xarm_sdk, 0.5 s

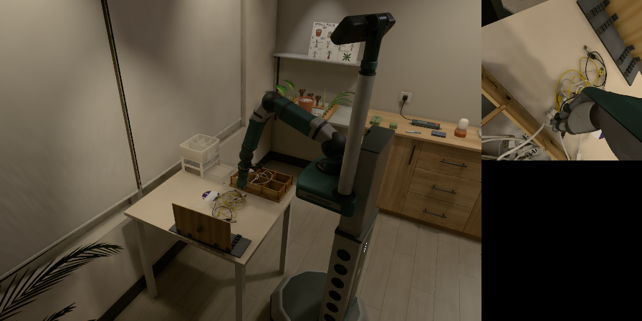R 554 -43 69, 24 -60 -76, -1 79 -62, 0, tips 15 44 125, 25 47 125, 6 48 126. Base. Camera -329 1239 1151, 50 -70 -51, -82 -58 0
arm.set_servo_cartesian([554.4, -42.8, 69.0, -141.1, 10.5, -170.5])
arm.set_gripper_position(0)
arm.move_thumb(15.0, 44.3, 125.1)
arm.move_index(25.0, 46.8, 124.6)
arm.move_middle(6.1, 48.4, 125.8)
base.move(0.0, 0.0, 0.0)

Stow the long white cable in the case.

arm.set_servo_cartesian([532.7, -95.8, 92.0, -143.7, -1.2, -144.7])
arm.move_thumb(16.7, 62.9, 118.0)
arm.move_index(21.3, 39.3, 121.4)
arm.move_middle(4.8, 39.5, 120.8)
base.move(0.1, 0.0, 0.0)
